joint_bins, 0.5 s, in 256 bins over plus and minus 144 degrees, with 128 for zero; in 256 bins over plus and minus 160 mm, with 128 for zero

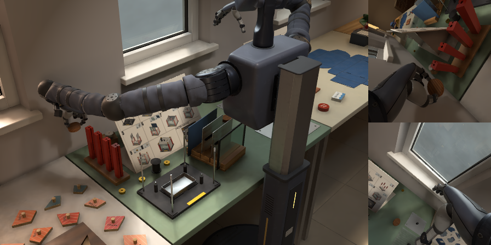R joints 114 57 -65 131 95 -101 67, 383 -181 465, 0 0 -100, 99 14 0, 96, tips 15 -26 114, 21 121 115, 4 121 116, -13 121 112, -29 118 92. L joints 70 57 -61 43 109 -92 -130, 576 507 174, 35 2 -94, 27 96 12, 24, tips 15 -19 124, 15 -72 125, 6 -44 66, -10 -42 59, -22 -40 54. Torso joints 761. Base. Camera -811 1096 1062, 65 -55 -53, -65 -76 -1

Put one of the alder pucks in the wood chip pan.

128 128 128 128 128 128 128 255 128 128 128 128 128 128 128 128 128 128 128 128 128 128 128 124 147 127 156 140 130 130 23 128 124 128 129 132 128 128 128 127 128 128 127 128 127 126 127 128 128 128
